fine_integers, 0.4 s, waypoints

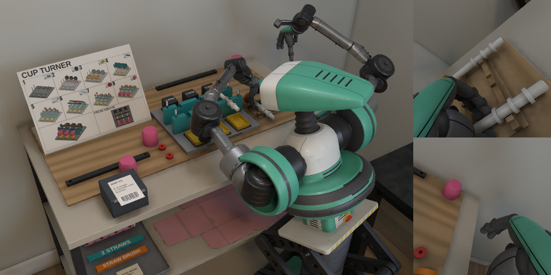R 532 -422 193, 0 0 -100, 89 -45 0, 95, tips 14 -8 124, 24 102 125, 7 102 126, -10 40 66, -21 40 59. L 499 -228 46, 0 0 -100, 21 98 0, 21, tips 15 -29 124, 24 -63 126, 6 -65 125, -10 -40 66, -22 -39 59. Base. Camera -501 979 1064, 58 -54 -61, -69 -73 -1
53214,-42183,19256,26788,16400,-42,9524,1450,-849,12403,2376,10177,12533,656,10172,12562,-1009,4003,6563,-2126,3953,5940,49903,-22847,4645,3353,31211,27,2061,1495,-2860,12428,2353,-6303,12551,622,-6539,12484,-979,-4005,6607,-2163,-3916,5921,0,0,0

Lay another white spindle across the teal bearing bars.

53187,-42194,19287,26735,16439,-85,9506,1456,-834,12408,2367,10141,12558,649,10158,12557,-1012,4006,6578,-2108,3978,5883,49884,-22879,4632,3354,31268,-33,841,1502,-3222,12436,2366,-5679,12574,621,-5675,12565,-981,-4009,6622,-2106,-3907,5824,-15,47,3
